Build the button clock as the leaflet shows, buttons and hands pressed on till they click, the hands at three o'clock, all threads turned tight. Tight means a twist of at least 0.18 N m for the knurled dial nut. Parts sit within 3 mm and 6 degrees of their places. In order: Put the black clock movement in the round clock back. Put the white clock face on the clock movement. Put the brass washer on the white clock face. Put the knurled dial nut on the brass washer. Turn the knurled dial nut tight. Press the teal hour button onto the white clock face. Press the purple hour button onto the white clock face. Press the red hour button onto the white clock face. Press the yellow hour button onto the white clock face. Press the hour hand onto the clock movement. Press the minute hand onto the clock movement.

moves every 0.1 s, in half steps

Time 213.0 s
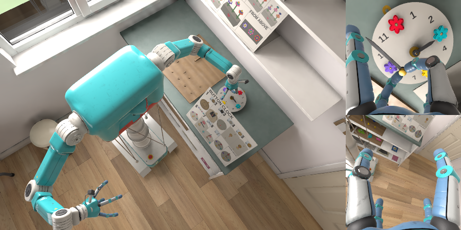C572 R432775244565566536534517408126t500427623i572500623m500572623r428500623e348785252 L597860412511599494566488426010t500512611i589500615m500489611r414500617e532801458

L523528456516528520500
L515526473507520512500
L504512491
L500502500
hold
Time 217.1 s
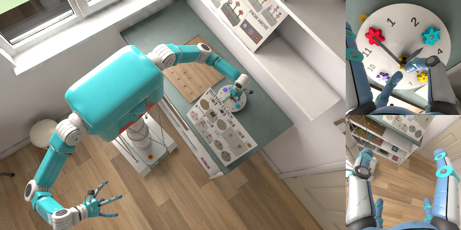C572 R432776244565567537534517408126t500427623i572500623m500572623r428500623e348785252 L601864406500600500554500416007t500511610i596500608m500490609r407500612e541801447

Lt500494496i498500502m500509494r499500499
Lt500502503i501500499m500496504r497500497
Lt500499500i501500499m500502500r499500500
L498504501t500502504i503500498m500495505r498500498
L498510501500500502500
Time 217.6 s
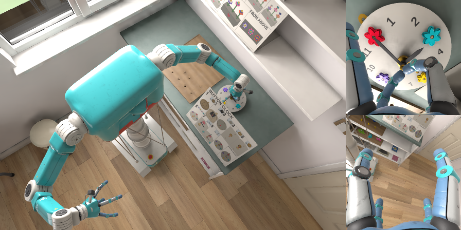C572 R432776244565567537534517408126t500427623i572500623m500572623r428500623e348785252 L600865407500600501554500416002t500508610i595500610m500493609r405500610e541801446

L498512501t500502502
L500510500m500498501r497500497
L500512500r497500497
L498514500
L498514501m500498503
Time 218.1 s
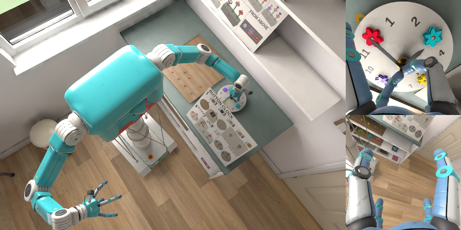C572 R432776244565566537534517408126t500427623i572500623m500572623r428500623e348785252 L600867406500600500554500416003t500508609i596500608m500491609r407500611e541802446

Lt500501501m500500501r497500498
Lt500499500i496500503m500504499r499500499
Lt500496498i495500504m500508496r502500502
L498508501t500495498m500509495r504500503
L498500501t500499500i499500501m500504498r502500502
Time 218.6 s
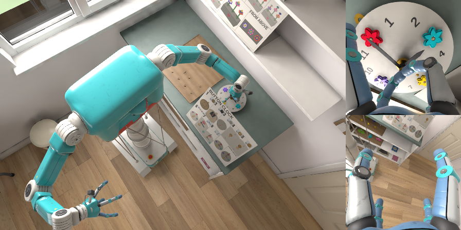C572 R432776244565566537534517408126t500427623i572500623m500572623r428500623e348785252 L601867406500600500554500416000t500506607i592500612m500496606r408500612e541802445

L497492503t500506503i502500498m500494503r498500498
L497488503t500510504i504500497m500489504r495500496
L500488502m500489504
L500486500
L500484500t500503501m500494502
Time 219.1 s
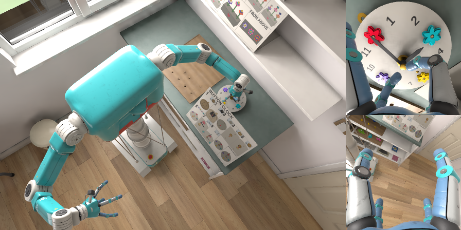C572 R432776244565567537534517408126t500427623i572500623m500572623r428500623e348785252 L600864406499600500554501416017t500516611i596500609m500485611r404500609e541801446

L500474500t500511500m500488500
L498462500500500498500t500517502m500481504
L493444496501500494500t500519508m500476511e495490519
L488428491499500485500t500517511
L477416492498500475500t500511508
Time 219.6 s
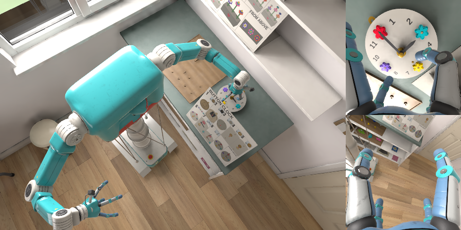C572 R433776244565567537534517408126t500427623i572500623m500572623r428500623e348785251 L599850405508600500554496416064t500538620i596500609m500460621r404500609e541798451

L469412501498500467500
L467414509499500463500e463478559
L470424513498500467500e463482551
L483454510498500481500e477488529
hold
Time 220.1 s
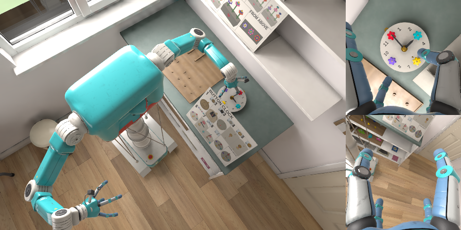C572 R432775244565566537534517408126t500427623i572500623m500572623r428500623e348785251 L593832407534594499551480416070t500541622i596500609m500458622r404500609e532792465

L500498500
hold
hold
hold
hold
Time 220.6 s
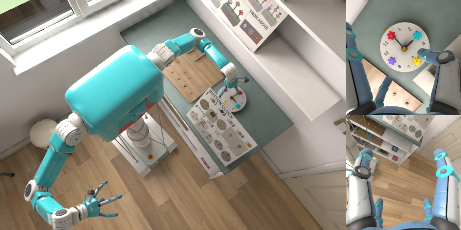C572 R432775244565566537534517408126t500427623i572500623m500572623r428500623e348785252 L593833407533594499551481416070t500541622i596500609m500458622r404500609e532792465

hold
hold
hold
hold
hold
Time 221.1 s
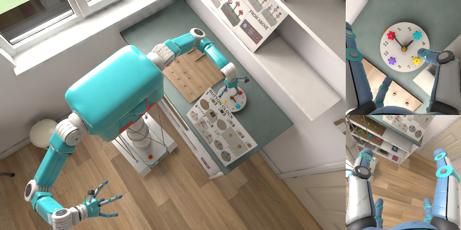C572 R432776244565567537534517408126t500427623i572500623m500572623r428500623e348785252 L593833407533594499551481416070t500541622i596500609m500458622r404500609e532792465

done
